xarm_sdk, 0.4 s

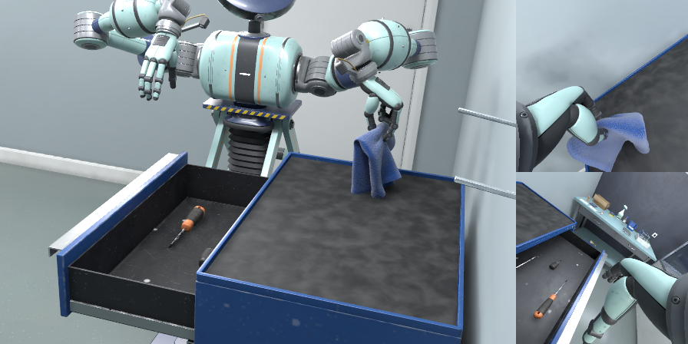R 517 -89 341, 0 0 -100, 100 0 0, 96, tips 15 -12 123, 21 106 124, 4 106 125, -13 107 122. L 510 455 301, 0 -4 -100, 0 -100 4, 1, tips 12 -37 123, 16 -60 124, 6 -45 63, -10 -43 55. Camera 1979 574 779, -89 -25 -38, -29 96 6
right.set_servo_cartesian([517.2, -89.2, 341.2, -180.0, 0.1, 89.9])
right.set_gripper_position(850)
right.move_thumb(14.9, -12.0, 123.1)
right.move_index(21.1, 105.6, 124.2)
right.move_middle(3.9, 106.3, 125.3)
right.move_ring(-12.6, 106.7, 121.6)
left.set_servo_cartesian([509.6, 455.4, 301.5, 177.8, 0.3, 0.0])
left.set_gripper_position(6)
left.move_thumb(11.8, -36.6, 123.0)
left.move_index(15.7, -59.7, 124.5)
left.move_middle(6.5, -44.8, 62.8)
left.move_ring(-9.9, -42.8, 55.4)

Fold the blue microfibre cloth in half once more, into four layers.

right.set_servo_cartesian([516.7, -88.9, 341.4, -180.0, 0.1, 89.9])
left.set_servo_cartesian([509.1, 508.7, 269.9, 168.2, -0.1, 0.0])
left.set_gripper_position(1)
left.move_thumb(16.9, -49.5, 119.0)
left.move_index(17.6, -45.8, 119.5)
left.move_middle(6.4, -45.0, 62.9)
left.move_ring(-9.9, -42.8, 55.3)
